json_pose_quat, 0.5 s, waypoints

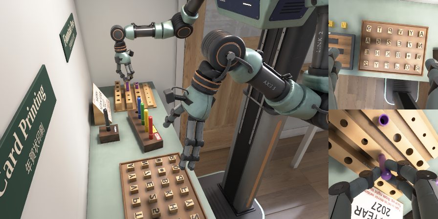R 434 -421 119, -6 9 -99, -67 74 10, 3, tips 0 -11 144, 12 10 146, -12 9 146. L 402 265 269, 37 0 -93, 0 -100 0, 126, tips 0 75 145, 12 -74 147, -12 -74 147. Base. Camera 546 626 625, -25 -79 -56, -96 30 0
{"right": {"position": [0.434, -0.421, 0.119], "rotation": [0.012, 0.358, -0.932, -0.051], "gripper": 0.003, "thumb": [0.000, -0.011, 0.144], "index": [0.012, 0.010, 0.146], "middle": [-0.012, 0.009, 0.146]}, "left": {"position": [0.402, 0.265, 0.269], "rotation": [0.001, 0.982, -0.001, 0.189], "gripper": 0.126, "thumb": [0.000, 0.075, 0.145], "index": [0.012, -0.074, 0.147], "middle": [-0.012, -0.074, 0.147]}, "base": [0.000, 0.000, 0.000]}

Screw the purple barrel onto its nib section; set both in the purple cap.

{"right": {"position": [0.429, -0.423, 0.115], "rotation": [-0.014, -0.177, -0.983, -0.046], "gripper": 0.000, "thumb": [0.000, 0.005, 0.137], "index": [0.012, -0.003, 0.140], "middle": [-0.012, -0.005, 0.140]}}
